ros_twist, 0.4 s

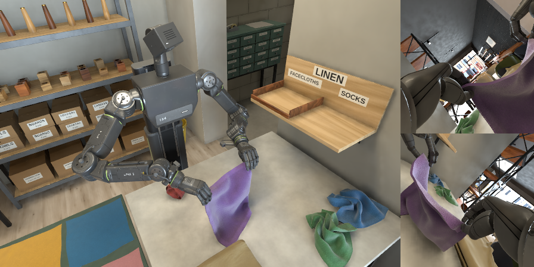R 556 -87 190, 31 28 -91, 68 60 42, 2, tips 13 35 102, 17 49 104, 4 50 104, -11 47 102, -24 48 92. L 525 135 199, 70 -22 -68, -65 21 -73, 1, tips 13 -35 103, 17 -48 105, 4 -50 104, -11 -45 102, -23 -47 91. Base. Camera 1081 -342 907, -73 36 -58, 49 87 -8

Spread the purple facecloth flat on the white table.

right_twist: {linear: {x: 0.000, y: 0.000, z: 0.002}, angular: {x: 0.01, y: -0.02, z: -0.01}}
right_gripper: {position: 0.000}
right_thumb: {thumb_x: 0.000, thumb_y: 0.000, thumb_z: 0.000}
right_index: {index_x: 0.000, index_y: 0.000, index_z: 0.000}
right_middle: {middle_x: 0.000, middle_y: 0.000, middle_z: 0.000}
right_ring: {ring_x: 0.000, ring_y: 0.000, ring_z: 0.000}
right_little: {little_x: 0.000, little_y: 0.000, little_z: 0.000}
left_twist: {linear: {x: 0.001, y: -0.001, z: 0.001}, angular: {x: 0.00, y: -0.02, z: 0.02}}
left_gripper: {position: 0.000}
left_thumb: {thumb_x: 0.000, thumb_y: 0.000, thumb_z: 0.000}
left_index: {index_x: 0.000, index_y: 0.000, index_z: 0.000}
left_middle: {middle_x: 0.000, middle_y: 0.000, middle_z: 0.000}
left_ring: {ring_x: 0.000, ring_y: 0.000, ring_z: 0.000}
left_little: {little_x: 0.000, little_y: 0.000, little_z: 0.000}
cmd_vel: {linear: {x: 0.000, y: 0.000}, angular: {z: 0.000}}
